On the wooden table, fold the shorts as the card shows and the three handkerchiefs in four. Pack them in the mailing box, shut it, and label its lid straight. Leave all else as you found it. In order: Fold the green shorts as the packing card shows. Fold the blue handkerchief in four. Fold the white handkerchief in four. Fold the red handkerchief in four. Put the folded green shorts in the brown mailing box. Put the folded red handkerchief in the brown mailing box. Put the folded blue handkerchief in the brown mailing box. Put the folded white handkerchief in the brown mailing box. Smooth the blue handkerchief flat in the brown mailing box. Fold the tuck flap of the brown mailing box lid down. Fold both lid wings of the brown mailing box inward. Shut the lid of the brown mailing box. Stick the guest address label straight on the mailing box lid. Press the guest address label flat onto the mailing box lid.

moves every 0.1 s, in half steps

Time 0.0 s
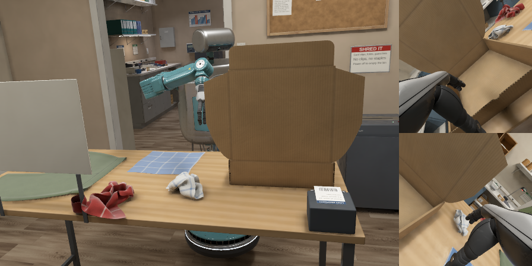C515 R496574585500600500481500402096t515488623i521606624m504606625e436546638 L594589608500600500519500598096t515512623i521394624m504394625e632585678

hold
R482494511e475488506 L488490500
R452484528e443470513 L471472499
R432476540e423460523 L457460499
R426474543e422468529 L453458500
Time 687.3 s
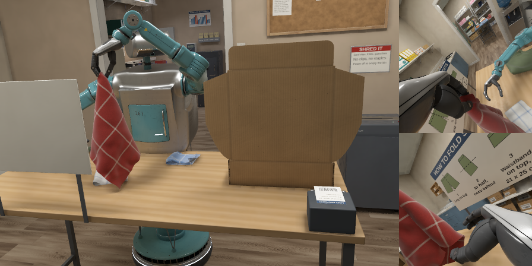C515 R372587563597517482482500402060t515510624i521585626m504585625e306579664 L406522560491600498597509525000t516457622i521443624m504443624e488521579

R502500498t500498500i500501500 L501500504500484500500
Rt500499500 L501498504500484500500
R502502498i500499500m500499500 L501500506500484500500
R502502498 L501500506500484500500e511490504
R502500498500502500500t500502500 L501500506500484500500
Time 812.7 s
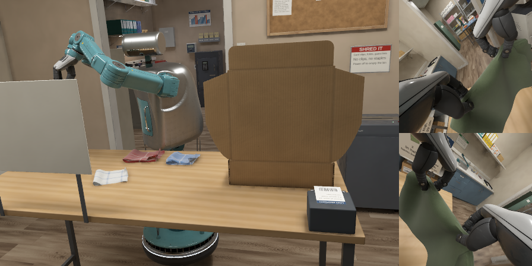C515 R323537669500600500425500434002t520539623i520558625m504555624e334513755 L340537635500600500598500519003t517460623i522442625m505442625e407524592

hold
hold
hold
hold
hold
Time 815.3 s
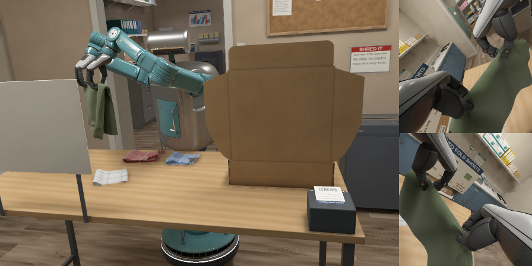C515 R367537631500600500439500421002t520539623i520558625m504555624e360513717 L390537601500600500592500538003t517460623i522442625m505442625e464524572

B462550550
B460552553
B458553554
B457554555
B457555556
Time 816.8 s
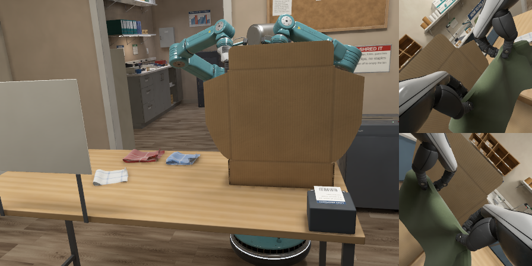C515 R527537579500600500494500400001t521540623i520558625m504555624e473513646 L563537567500600500555500583003t516460623i522442625m505442625e640524584

B479528528
B483523523
B487518518
B491513513
B495507507
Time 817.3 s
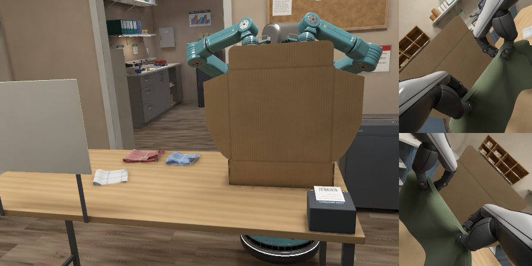C515 R550537580500600500502500400001t521540623i520558625m504555624e491513642 L587537571500600500548500588003t516460623i522442625m505442625e663524594

hold
hold
hold
hold
hold
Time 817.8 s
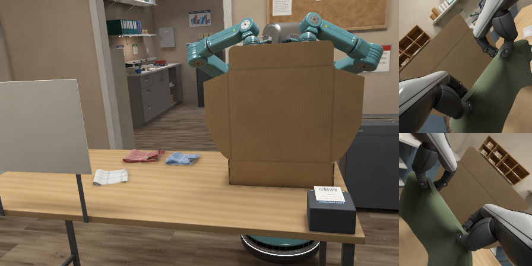C515 R551537580500600500503500400001t521540623i520558625m504555624e492513642 L588537571501600500548500588003t516460623i522442625m505442625e664524595

hold
hold
hold
hold
hold
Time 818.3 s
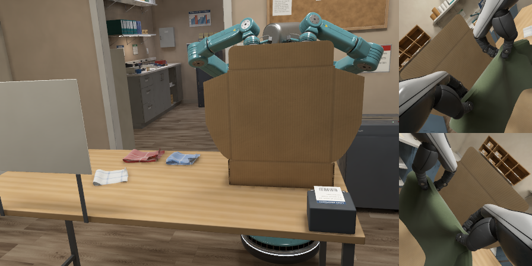C515 R551537580500600500503500400001t521540623i520558625m504555624e492513642 L588537571501600500548500588003t516460623i522442625m505442625e664524595

hold
hold
hold
hold
hold
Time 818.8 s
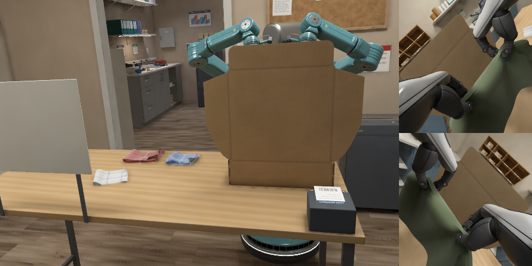C515 R551537580500600500503500400001t521540623i520558625m504555624e492513642 L588537571501600500548500588003t516460623i522442625m505442625e664524595

hold
hold
hold
hold
hold
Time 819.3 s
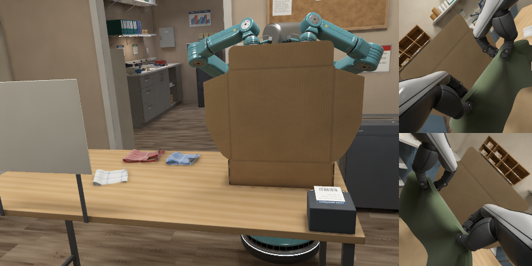C515 R551537580500600500503500400001t521540623i520558625m504555624e492513642 L588537571501600500548500588003t516460623i522442625m505442625e664524595

hold
hold
hold
hold
hold
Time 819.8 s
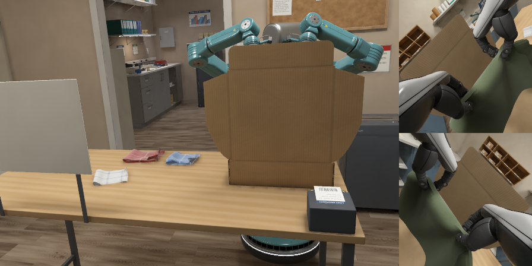C515 R551537580500600500503500400001t521540623i520558625m504555624e492513642 L588537571501600500548500588003t516460623i522442625m505442625e664524595

hold
hold
hold
R499500496 L499500496
R498508478498500500500 L498506478496500501500
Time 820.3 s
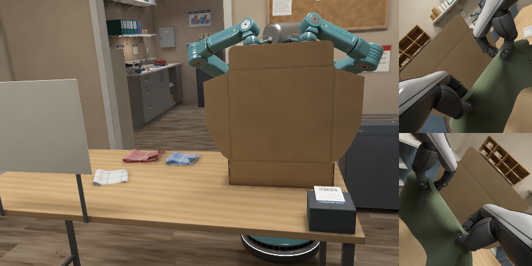C515 R551537580500600500503500400001t521540623i520558625m504555624e492513642 L588537571501600500548500588003t516460623i522442625m505442625e664524595

R497514458494500501500 L497514458494500501500
R496518448492500501500 L495518446494500503500
R493516446492500503500 L495516444492500503500
R493516446492500503500 L495516446492500501500
R495516446492500501500 L495516446492500501500
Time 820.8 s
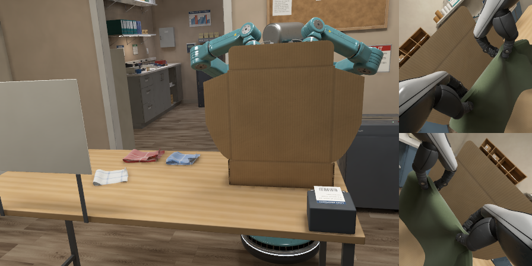C515 R550541568498600495503495400001t521540623i520558625m504555624e495516637 L587541559499600495548505588003t516460623i522442625m505442625e663528594

R495518446492500501500 L495516446492502503500
R496518450494500501500 L494518448492502503500
R496522462494502501500e507508493 L494522461
R496526474 L494526475496500501500
R493526481496500501500 L495528481496500501500
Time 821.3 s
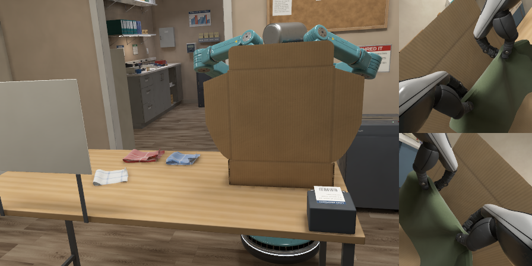C515 R549547555497599490502490401001t521540623i520558625m504555624e498520634 L585547545498599490549510587003t516460623i522442625m505442625e662533592

R495528481 L497526480
R495530481498500500500 L497528480496498501500
R495528481496500501500 L495528481e502510500
R495528481 L495528481496500503500
R495528483 L495528483
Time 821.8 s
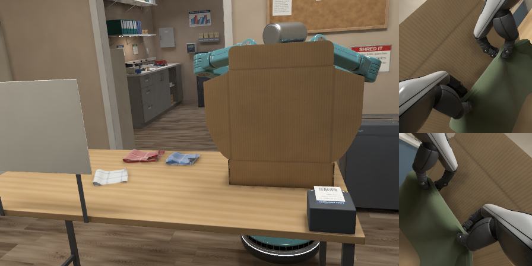C515 R547554550497599487502487401001t521540623i520558625m504555624e498524632 L584554541497599487548512587003t516460623i522442625m505442625e661536592

R496528488498500500500 L498528488
R499524496 L499522496
R500522500 L500522502
R500522500 L500522502
R500522500 L500522500
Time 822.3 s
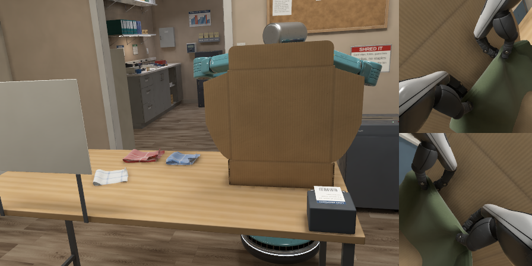C515 R547562548497599486502486401001t521540623i520558625m504555624e497528631 L584562539496599487548513587003t516460623i522442625m505442625e662540591

R500522502 L500522500
R501520508 L501520506
R502518514 L504516512
R505516515 L505514515
R505514515 L505516515
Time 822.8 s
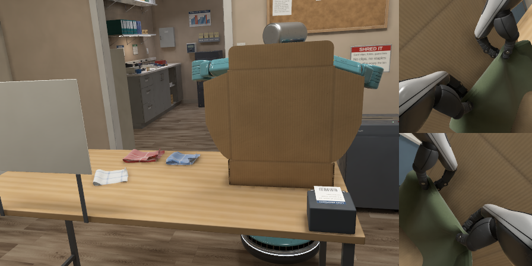C515 R547567550497599486502486401001t521540623i520558625m504555624e496530632 L584567540496599487548513587003t516460623i522442625m505442625e664543592

R502514514 L505516515
R503516516 L505516515
R505516515 L505514515
R505516515 L503516516
R505518519e493498505 L505518519
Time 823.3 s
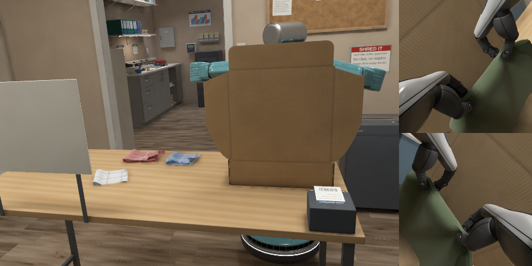C515 R548571554497599486502486401001t521540623i520558625m504555624e493532633 L585571545496599487548513587003t516460623i522442625m505442625e667546592

R506520523498500500500 L506520523498500500500e517504503
R506520525 L507520527
R507520527 L507520527498500500500
R506522525498500502500 L506522525498500500500
R506522525 L506520525
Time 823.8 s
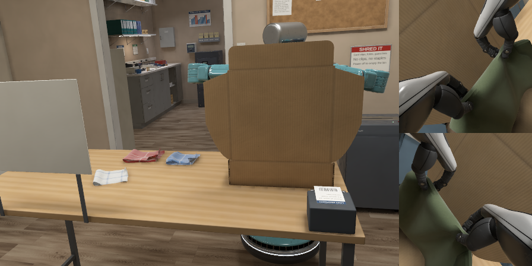C515 R550576560497599485502485401001t521540623i520558625m504555624e491533634 L587576551496599485548515586003t516460623i522442625m505442625e671549593

R507522527498500500500 L507520527498500500500
R506520525 L506520525
R505512515 L505514515
hold
hold
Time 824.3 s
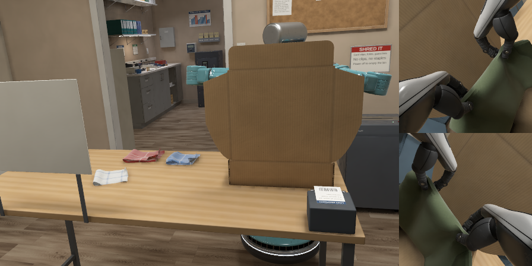C515 R551581565496599483502484401001t521540623i520558625m504555624e489535635 L588581556496599484548516586003t516460623i522442625m505442625e674551594

hold
hold
R500500500 L500498500
L500498498
hold
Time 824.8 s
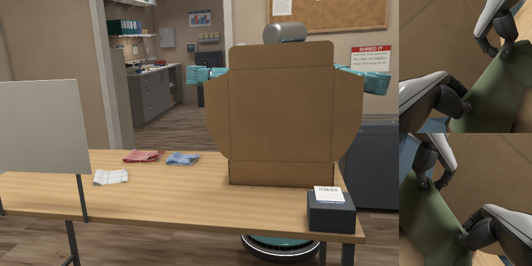C515 R551581565496599484502484401001t521540623i520558625m504555624e489535635 L588581556496599484548516586003t516460623i522442625m505442625e674551594

L500498500498500500500
hold
hold
L500500500
R500494498498500500500 L500496498
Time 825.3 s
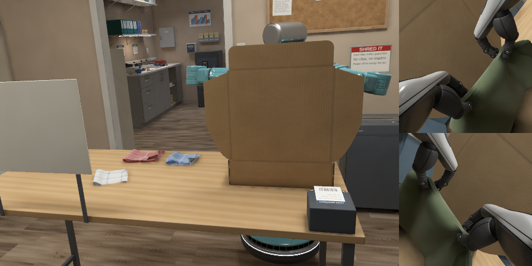C515 R551581565496599484502484401001t521540623i520558625m504555624e489535635 L588581556496598483548517586003t516460623i522442625m505442625e674551594

R499484494496500501500 L499486494498500500500
R496476490496500503500 L498478490496500501500
R496474490496500503500 L496478488494500501500
R496474490494500501500 L496478488494500501500
R496472488494500501500 L496478490494500501500
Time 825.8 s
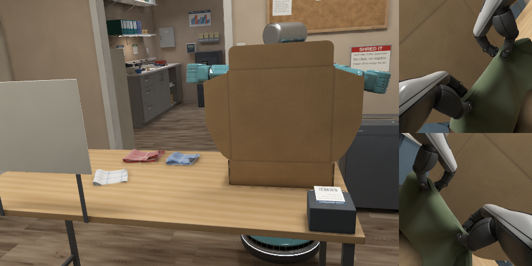C515 R550575562495598479502480402001t521540623i520558625m504555624e489533635 L587576553495598479548520585003t516460623i522442625m505442625e673549593

R496472488494500501500 L496478490
R498472490 L498478490496500501500
R498480486492500503500 L498484486492500503500
R495490481487500504500 L497492480487500504500
R494496477485500505500e500500500 L496500474483500505500
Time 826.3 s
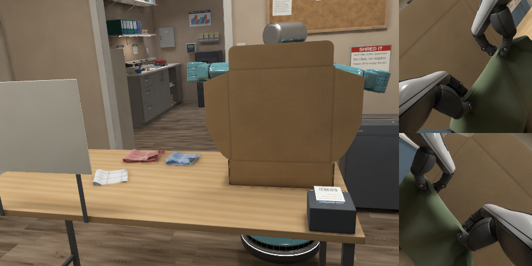C515 R549570558493596472503472404001t521540623i520558625m504555624e490532635 L586572548493596472548528583003t516460623i522442625m505442625e673548593

R494498475484500503500e498504500 L494502475483500505500
R494498475482500503500e502504498 L494502477483500505500
R492500475483500505500e500510498 L494504477482500503500
R494498475483500505500 L494502475482500503500
R494500477483500505500 L492502475483500505500
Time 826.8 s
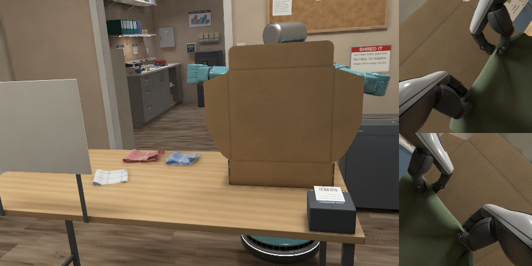C515 R547569550489590458504458409001t521540623i520558625m504555624e490534635 L584572541490590457546542578003t516460623i522442625m505442625e673552593

R494500477483500505500 L494504475483500505500
R494500475483500505500 L494502475483500505500t502480491e498508500
R494500475483500505500 L494502475483500505500
R494498475482498503500 L494502477483500505500
R495498483486498502500 L495504483486500502500
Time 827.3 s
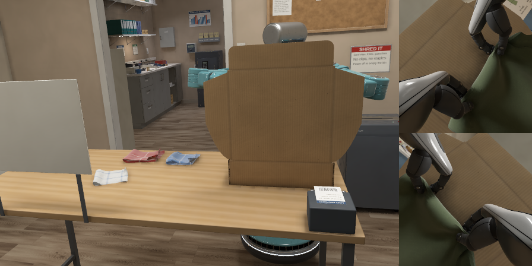C515 R546569543487582444506445417001t521540623i520558625m504555624e491538634 L582573534486582444544555570003t516460622i522442625m505442625e672555594

R496498490 L498500490
hold
hold
R500500502
hold
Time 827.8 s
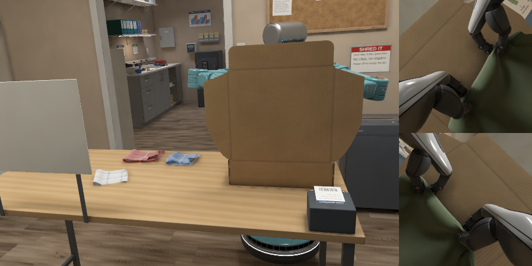C515 R546569543486581443507443418001t521540623i520558625m504555624e491539633 L582573533486581443544557569003t516460622i522442625m505442625e672556594

hold
hold
hold
hold
hold
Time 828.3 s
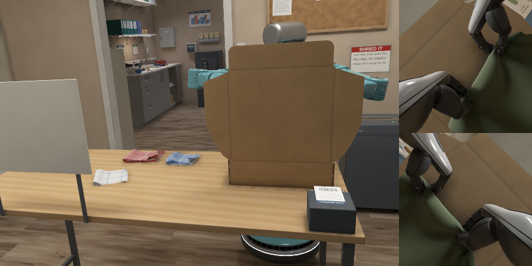C515 R546569543486581443507443418001t521540623i520558625m504555624e491539634 L582573533486581443544557569003t516460622i522442625m505442625e672556594

hold
hold
hold
hold
hold
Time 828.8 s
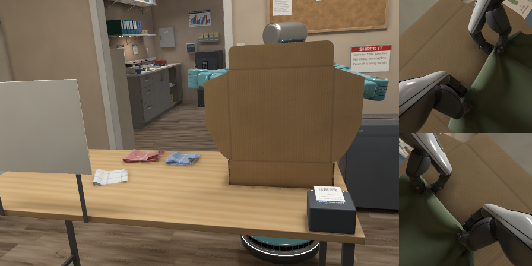C515 R546569543486581443507443418001t521540623i520558625m504555624e491539634 L582573533486581443544557569003t516460622i522442625m505442625e672556594

hold
hold
hold
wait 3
R500500500 L500502500
R500506502 L500506502
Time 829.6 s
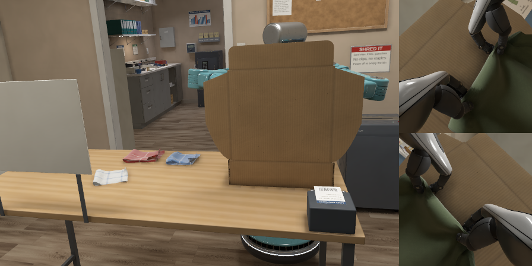C515 R545569543486581443507443418001t521540623i520558625m504555624e491539633 L582573533486581443544557569003t516460622i522442625m505442625e672556594

R501514504 L501514504
R501516506 L501516506
R501516506 L501516506
R501516506 L503516504
R501516506e500500500 L503518506
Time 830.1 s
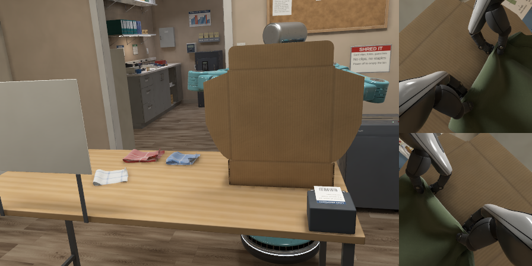C515 R546573544486581443507443418001t521540623i520558625m504555624e490541634 L583577534486581443544557569003t516460622i522442625m505442625e672558594

R501516508 L501516508
R504514510 L502514510
R502514512 L504512512
R504512512 L504512512
R504512512 L504514512
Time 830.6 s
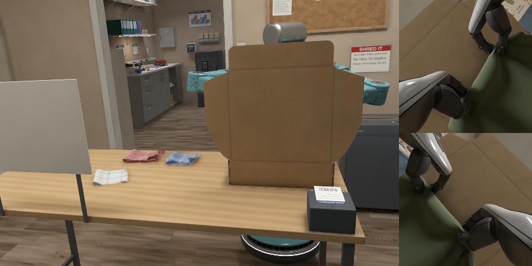C515 R547577546486581443507443418001t521540623i520558625m504555624e490543634 L583581537486581443544557569003t516460622i522442625m505442625e674561595

R502512512 L502514512
R502514512 L502512512
R502514512 L502512512
R503516516502500500500 L505514515502500500500e506500501
R505516519 L505514517
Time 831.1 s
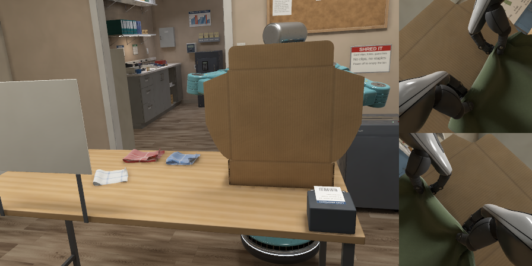C515 R547581550486581443506444418001t521540623i520558625m504555624e489545634 L584585540486581443544556570003t516460622i522442625m505442625e675563596

R505516519504500499500 L505514519504498499500
R505514519 L506514521
R506516521504500499500 L506514521504500499500
R506516521 L506514521
R506516521504500499500e500500500 L506514521504500497500
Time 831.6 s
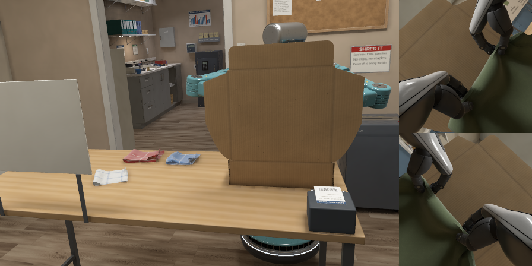C515 R549585555487583446506446416001t521540623i520558625m504555624e488547635 L585588546486583446544554572003t516460622i522442625m505442625e677564597

R506516521504500499500 L506514521504500497500
R506516521504500499500 L506514521504500499500
R506518523506500499500 L506514523506500499500
R506518523506500499500 L506514523506500499500
R506516523506500499500 L506514523506500499500
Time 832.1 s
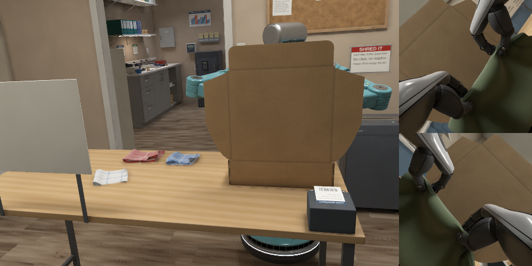C515 R550590561488585449506450414001t521540623i520558625m504555624e487548635 L587592552487585449545550574003t516460622i522442625m505442625e678566598

R506516525506500499500 L506516523506500499500
R506516525506500499500 L506514525506500497500e504496501
R506518525506500499500 L506514525506500497500
R506516521506500499500 L506512523506500499500
R504510513 L504510513
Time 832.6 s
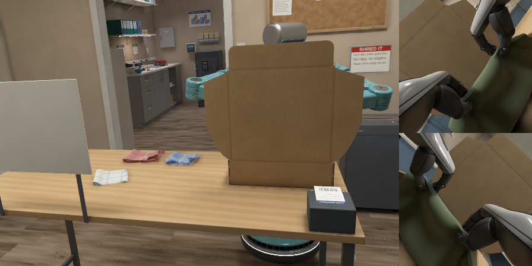C515 R552594568488588454505454411001t521540623i520558625m504555624e487550636 L589597559489588454546546576003t516460622i522442625m505442625e679567598

hold
hold
hold
hold
R504506510502500498500 L504506510502500500500
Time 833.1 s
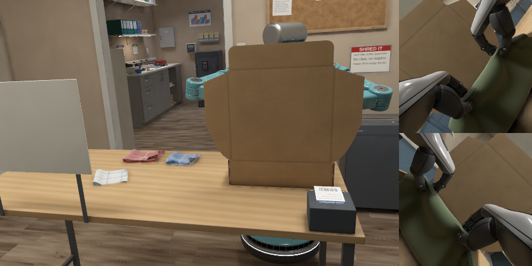C515 R552595569489588454505455411001t521540623i520558625m504555624e487551636 L589597559489588455546545577003t516460622i522442625m505442625e680567599

R505514519504500497500e500500500 L505512519504500499500
R506518523506500499500 L506514523506500497500
R506516523506500499500 L506514523506500497500
R506516523508500499500 L506514523506500499500
R506516521508500499500 L506514523506500499500
